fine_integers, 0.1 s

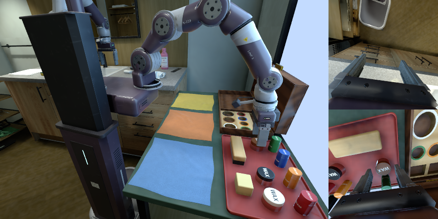R 30 -656 58, 1 -8 -100, 100 9 0, 63. L 306 213 256, -1 1 -100, -10 100 1, 94. Base. Camera -540 -509 431, 82 34 -45, 36 -93 -4
3031,-65578,5794,20749,22751,-852,6266,30636,21319,25597,1509,-31296,-91,9390,0,0,0

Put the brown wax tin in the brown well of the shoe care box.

3014,-65746,4044,20685,22692,-981,6266,30639,21383,25580,1511,-31281,-90,9390,-5,-20,0
